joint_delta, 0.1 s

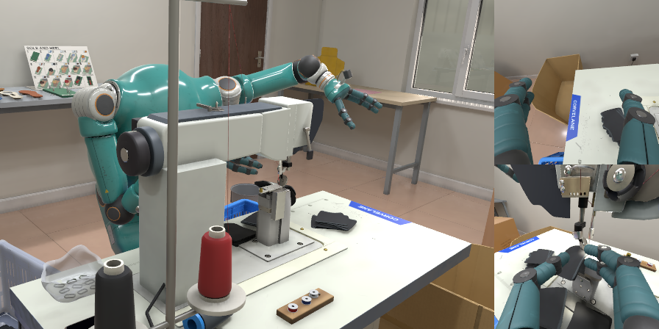R joints 36 0 -25 138 -3 -69 88, 480 33 202, 83 52 -19, 55 -83 11, 21, tips 0 -19 145, 12 19 146, -12 19 146. L joints 83 104 -38 125 -121 74 -38, 564 393 330, 80 25 -55, 11 -96 -27, 126, tips 0 75 145, 12 -74 147, -12 -74 147. Torso joints 397. Base. Camera 1416 -832 586, -71 64 -29, 65 76 6

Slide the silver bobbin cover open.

R487423495492386460544505t500496501i500502501m500502501 L500500500500500499500500 B500500500
